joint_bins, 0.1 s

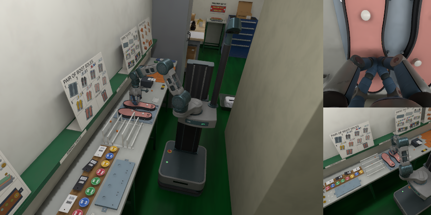R joints 35 73 27 98 1 54 -63, 69 -485 908, -1 -1 -100, 71 -70 0, 1, tips 0 -10 159, 11 0 159, 0 10 159, -10 0 159. Torso joints 576. Base. Camera 1446 -18 1855, -81 -14 -56, -21 98 5

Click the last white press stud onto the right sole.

128 128 127 128 128 129 128 0 128 128 128 128 128 128 128 128 128 128 128 128 128 128 128 128
